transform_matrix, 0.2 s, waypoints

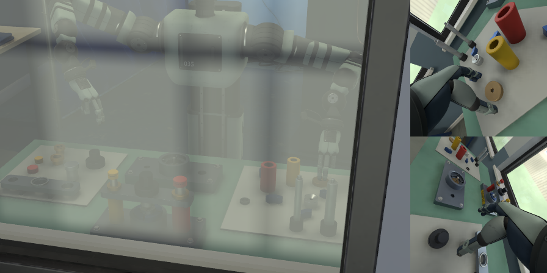R 449 -252 174, 0 0 -100, 59 80 -1, 81, tips 13 -11 103, 20 89 104, 5 90 105, -8 34 55. L 398 429 45, 0 0 -100, -100 0 0, 71, tips 12 2 105, 20 -81 106, 5 -81 105, -8 -34 56. Base. Camera 1944 450 844, -88 -21 -42, -23 97 -1
right matrix: -0.804 0.594 -0.004 0.449 0.594 0.804 -0.004 -0.252 0.001 -0.005 -1.000 0.174; gripper: 0.081; thumb: 0.013 -0.011 0.103; index: 0.020 0.089 0.104; middle: 0.005 0.090 0.105; ring: -0.008 0.034 0.055
left matrix: 0.000 -1.000 0.004 0.398 -1.000 0.000 -0.001 0.429 0.001 -0.004 -1.000 0.045; gripper: 0.071; thumb: 0.012 0.002 0.105; index: 0.020 -0.081 0.106; middle: 0.005 -0.081 0.105; ring: -0.008 -0.034 0.056
base: 0.000 0.000 0.000

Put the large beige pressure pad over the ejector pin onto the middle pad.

right matrix: -0.804 0.594 -0.004 0.449 0.594 0.804 -0.003 -0.252 0.001 -0.004 -1.000 0.174; thumb: 0.013 -0.010 0.103
left matrix: 0.000 -1.000 0.004 0.399 -1.000 0.000 -0.001 0.428 0.001 -0.004 -1.000 0.039; gripper: 0.064; thumb: 0.012 -0.002 0.105; index: 0.020 -0.077 0.105; middle: 0.005 -0.076 0.105
